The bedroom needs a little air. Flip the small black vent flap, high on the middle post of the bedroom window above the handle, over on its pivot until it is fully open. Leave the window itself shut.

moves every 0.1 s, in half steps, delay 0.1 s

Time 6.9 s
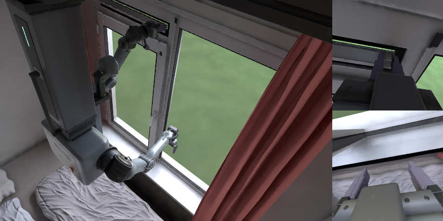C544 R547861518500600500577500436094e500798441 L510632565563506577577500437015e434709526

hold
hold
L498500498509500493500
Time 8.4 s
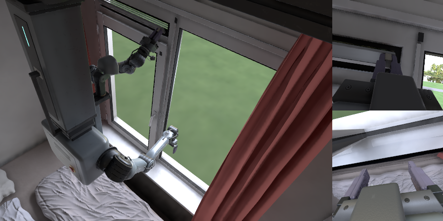C544 R547861519500600500577500436094e500798441 L507637561549436559577500436015e405714547

L498514496517500485500
L500512498511500491500
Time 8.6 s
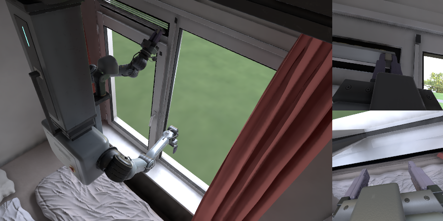C544 R548861519500600500577500436094e500798441 L507637561545429554577500436015e406714547

L500510498506500494500
hold
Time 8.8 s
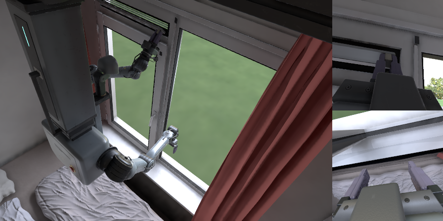C544 R548861519500600500577500436094e500798441 L507638560542424550577500436015e407714546

hold
L500512498500500500515
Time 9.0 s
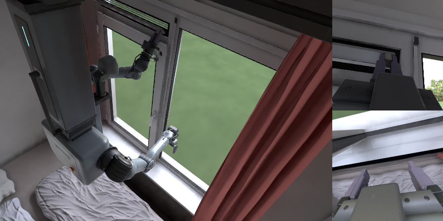C544 R548861519500600500577500436094e500798441 L507638560541423549577500436015e407714546

hold
hold
